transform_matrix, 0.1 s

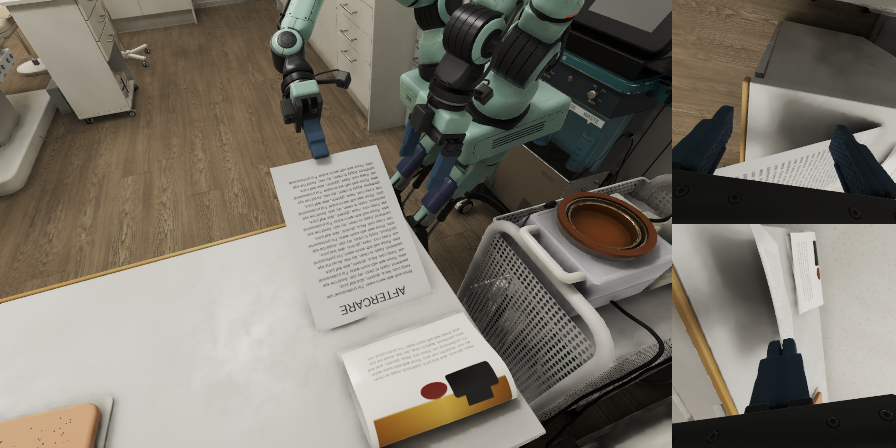R 422 248 925, 1 87 -49, 0 49 87, 2. L 252 327 905, 21 0 -98, 0 100 0, 94. Camera 553 759 1308, -20 -64 -74, -95 33 -3
right matrix: -1.000 0.003 0.007 0.422 0.007 0.492 0.870 0.248 -0.001 0.870 -0.492 0.925; gripper: 0.002
left matrix: -0.978 0.000 0.206 0.252 0.000 1.000 -0.002 0.327 -0.206 -0.002 -0.978 0.905; gripper: 0.094

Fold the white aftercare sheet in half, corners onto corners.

right matrix: -1.000 0.003 0.006 0.421 0.007 0.545 0.838 0.253 -0.001 0.838 -0.545 0.992; gripper: 0.000
left matrix: -0.978 0.000 0.207 0.252 0.000 1.000 -0.002 0.327 -0.207 -0.002 -0.978 0.905
